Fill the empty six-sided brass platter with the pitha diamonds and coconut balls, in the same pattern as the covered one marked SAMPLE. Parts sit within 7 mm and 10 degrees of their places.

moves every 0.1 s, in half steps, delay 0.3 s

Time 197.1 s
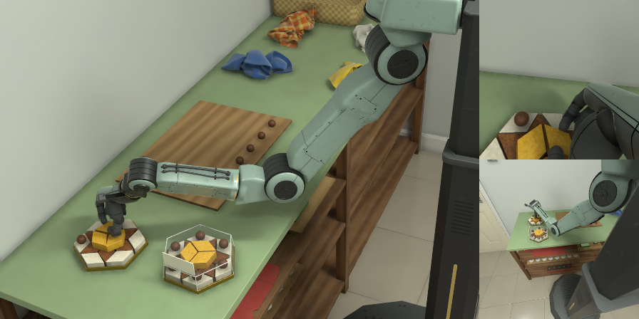C536 R386793589475596485448500586015t523532629i523579631m508553582r487550573e504753579

Rt500493501i499507500m500499505r500499505
Rt499495500i499507500m500499505r500499505
Rt500498499m500500504
Rt500500499r500500502
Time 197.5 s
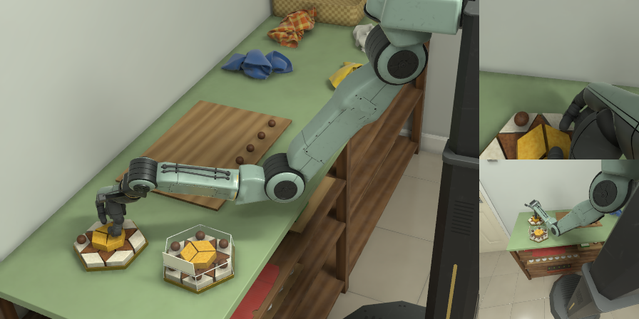C536 R386793589475596485448500586017t523531629i523580631m508553582r487550573e504753579

hold
R500496500m500500501r500500501
R500490500
R500484500
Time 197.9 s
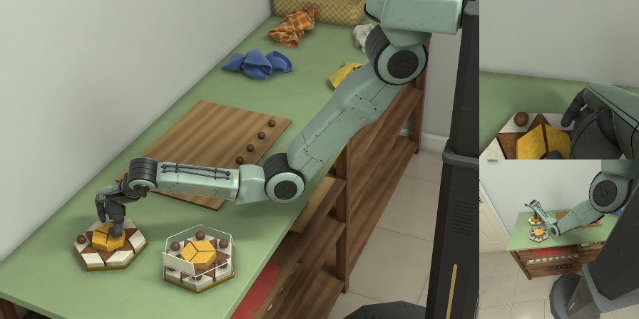C536 R386793589475596485448500586026t522525629i522588631m508553589r487549579e504753579

R505480504t500502500i500498500
R522478520502498499500t500503500
R543482538503496496500t500503499i501497499m500500499r500500499
R563490554502492495500t500501500m499500500r500500501
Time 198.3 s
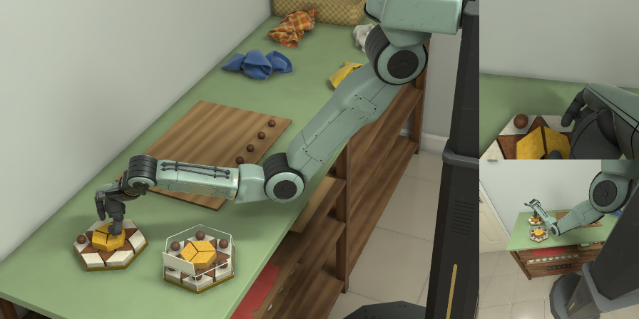C536 R386790589475596485448500586026t522525629i522588631m508553589r487549580e504753579

R575494564503490494500t500501500r500500501
R580498568505490493500i500498500m500500499r500500499
R581500570505490493500i500499500m501500500r500500499
R581500570503490494500
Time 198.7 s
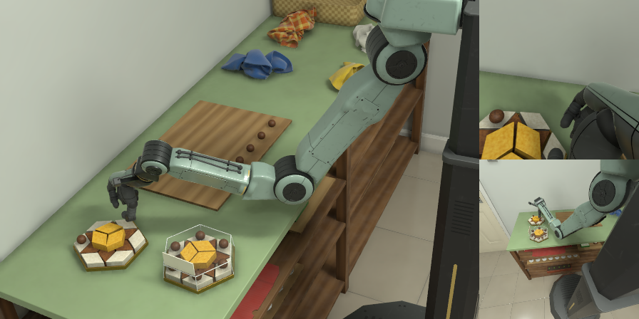C536 R397787599478597486445500583021t522528629i523585630m508553589r487548580e510758583

R581500570505490493500t500503499i500498499m500500499r500500499
R581500570505490493500t500500499i499500500m500500501r500500501
R580502568504490491500t500502500i500498500m500500499r500500499
R579502571505490493500t500502500i500497500m500500496r500500496
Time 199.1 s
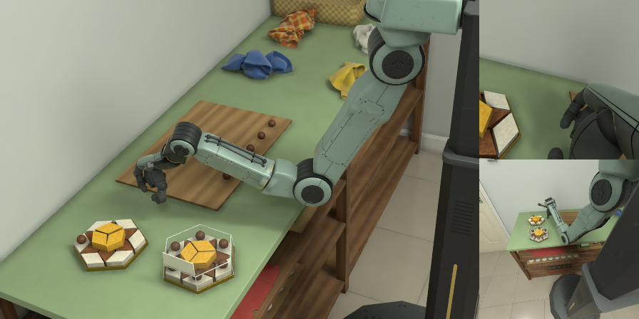C536 R413786612483598487439499579020t522529629i523583630m508553589r487549579e523766589

R582500572505490493500t500503500r500500496
R581500570505492493500t500499501i500502501m500500502r500500502
R580500568505492493500r500500504
R580500568505490493500t500498500
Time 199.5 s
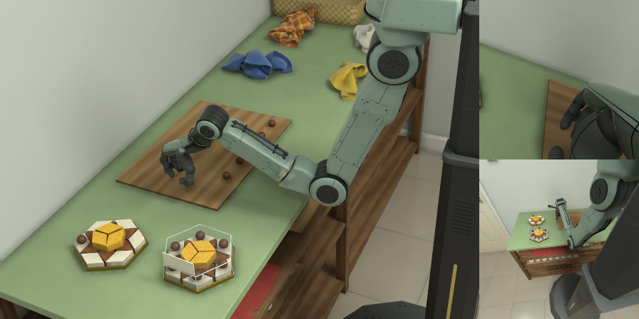C536 R431786628488599490433499574017t523531628i523581630m508553587r487549577e535770593

R578502569506490494500
R579502571506492494500m500500501
R580502568506492494500
R571504560506490494500
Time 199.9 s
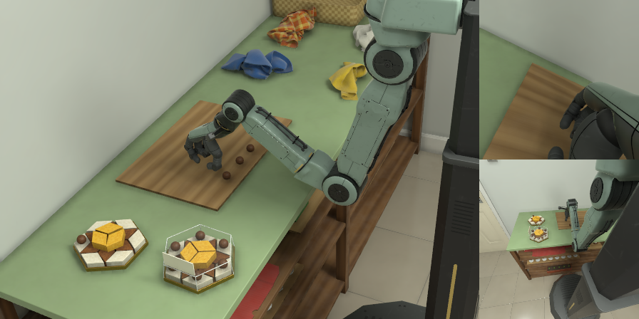C536 R452786645494600494427500568018t522530629i523583631m508553589r487549579e545773596

R560504552506490494500
R544506540506492494500
R530506527504496495500
R516504512
